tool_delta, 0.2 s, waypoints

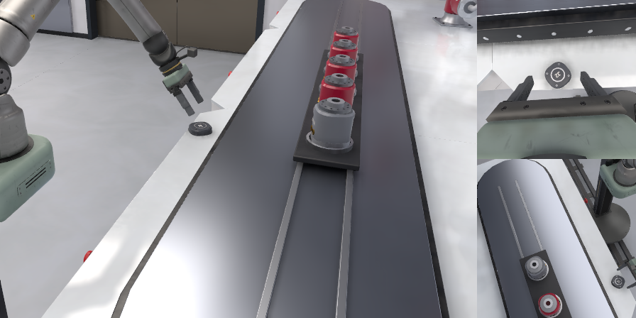R -101 597 1473, 54 83 -10, -19 0 -98, 96. Base. Camera 1451, 3 47 88, 100 -6 0

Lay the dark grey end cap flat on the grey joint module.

R498500503500500500500
